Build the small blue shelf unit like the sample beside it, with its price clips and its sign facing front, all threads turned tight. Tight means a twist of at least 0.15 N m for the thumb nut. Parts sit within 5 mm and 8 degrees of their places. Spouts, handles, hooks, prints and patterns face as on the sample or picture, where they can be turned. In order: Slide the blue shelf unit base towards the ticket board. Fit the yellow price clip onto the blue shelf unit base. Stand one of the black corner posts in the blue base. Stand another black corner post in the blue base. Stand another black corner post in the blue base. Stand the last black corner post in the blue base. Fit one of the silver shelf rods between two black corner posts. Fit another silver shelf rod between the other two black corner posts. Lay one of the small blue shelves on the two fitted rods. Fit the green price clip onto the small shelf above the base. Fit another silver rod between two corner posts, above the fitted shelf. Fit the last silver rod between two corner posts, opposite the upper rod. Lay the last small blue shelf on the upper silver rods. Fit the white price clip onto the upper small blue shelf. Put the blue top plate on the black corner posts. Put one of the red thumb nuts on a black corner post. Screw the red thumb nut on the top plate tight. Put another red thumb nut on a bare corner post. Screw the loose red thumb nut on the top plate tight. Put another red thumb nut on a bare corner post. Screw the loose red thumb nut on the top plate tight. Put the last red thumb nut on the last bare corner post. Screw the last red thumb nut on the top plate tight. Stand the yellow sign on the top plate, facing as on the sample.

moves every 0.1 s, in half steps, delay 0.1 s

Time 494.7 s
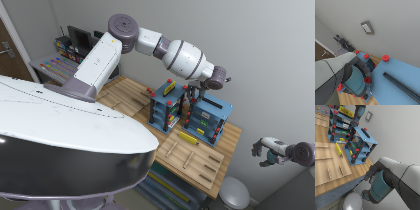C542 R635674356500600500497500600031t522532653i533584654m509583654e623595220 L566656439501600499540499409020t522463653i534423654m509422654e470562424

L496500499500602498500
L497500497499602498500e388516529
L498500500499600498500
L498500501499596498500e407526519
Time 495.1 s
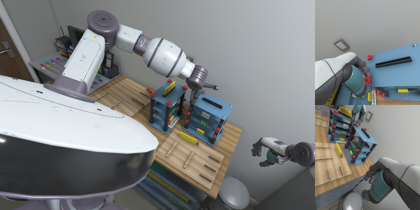C542 R635674356500600500497500600031t522532653i533584654m509583654e623595220 L566656439500600500467500406020t522463653i534423654m509422654e449562429

L498500501499584498500
L498500500497572497500
L498500500497568497500e457524508
L500498502499564498500
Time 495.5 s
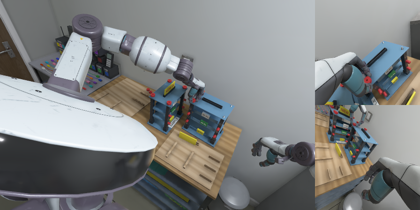C542 R635674356500600500497500600031t522532653i533584654m509583654e623595220 L566656439500600500418500443020t522463653i534423654m509422654e433567433

L500498502498558500500
L500500500496556499500e481570518
L500500500496558499500e480594522
L500500502498560500500
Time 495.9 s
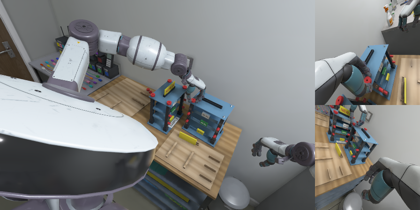C542 R635674356500600500497500600031t522532653i533584654m509583654e623594220 L566655439500600500401500485020t521463653i534423654m509422654e428575435

L500500502498562500500
L500500500498566500500
L500500500498566500500
L502498500498546500500
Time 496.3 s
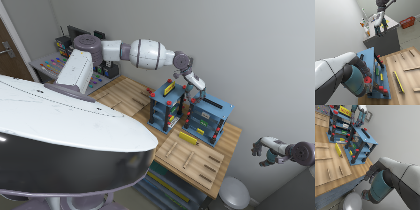C542 R635674356500600500497500600031t522532653i533584654m509583654e623595220 L565655439501600500405501530020t521463653i534423654m509422654e430590438

L500498498498520500500
hold
hold
hold
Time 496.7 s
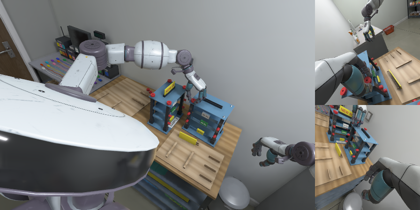C542 R635674357500600500497500600031t522532653i533584654m509583654e623595220 L565655439501600499413502550020t521463653i534424654m509422654e434594438

hold
hold
L500498500t501493498i499503499m500504498e504490499
L500496500501500502500t500499500i500501500m500501500
Lt500501500i500499500m500499500
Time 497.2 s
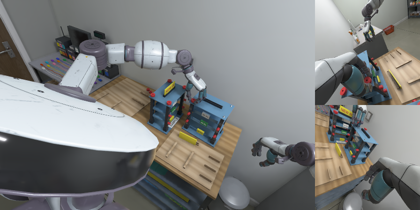C542 R635674356500600500497500600031t522532653i533584654m509583654e623595220 L565655439501600499413502550020t521463653i534424654m509422654e434593438

L500494498500500500500
Lt500501500i500499500m500499500
L498496500500496500500i500498500m500499500
L500498500500480500500t500503500i500496500m500496500
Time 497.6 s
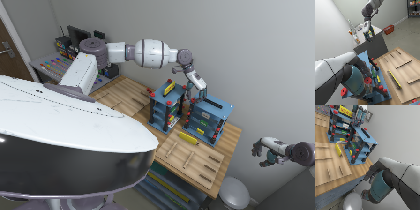C542 R635674356500600500497500600031t522532653i533584654m509583654e623594220 L565654439501600499413501550023t521465653i534422654m509421655e434592438

L500498500500460500500t500505500i500494500m500493500
L500500500500446500500t500503500i500494500m500495500
L498498500500440500500e471456493
L499498498500440498500
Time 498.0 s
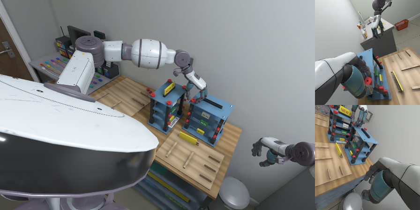C542 R635674356500600500497500600031t522532653i533584654m509583654e623595220 L565654440500600499403500526033t521469653i534417654m509415655e430589437

L500498498502440499500
L500502498502440500500
L502500499500438500500t501500500e500488498
L502502499500436500500e505524505
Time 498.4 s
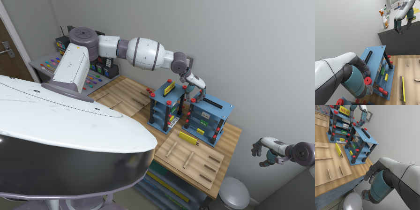C542 R635674356500600500497500600031t522532653i533584654m509583654e623594220 L565654439500600499402500482034t521469653i534415654m509414655e427579436

L500502500502432500500e519532507
L501498502502424500500
L502500500502416500500
L503502497504410501500e578480494
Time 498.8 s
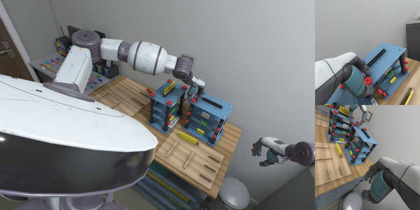C542 R635674357500600500497500600031t522532653i533584654m509583654e623594220 L565654439501600498423500436034t522469653i534415654m509414655e430583436

L502500499503404503500
L504500501501400502500e607480484
L502502500501400502500
L502500500501400504500e610494477
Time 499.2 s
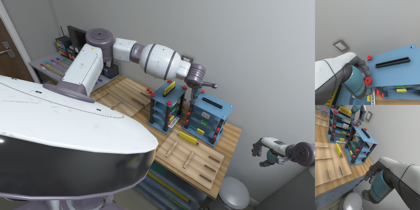C542 R635674356500600500497500600031t522532653i533584654m509583654e623594220 L566654439503600498482499402034t522469653i534415654m509414655e447580435

L500502500501400504500e605494474
L502500499501400504500e606462460
L500500498499402504500e602450452
L500494498501430504500e570464463
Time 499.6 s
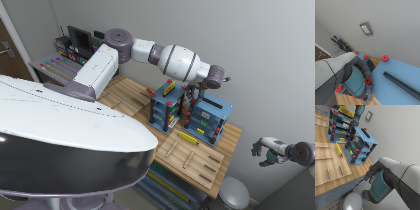C542 R635674356500600500497500600031t522532653i533584654m509583654e623595220 L566655439503600499553498415034t522469653i534415654m509414655e468576429

L500498500501468504500
L498502500
hold
hold
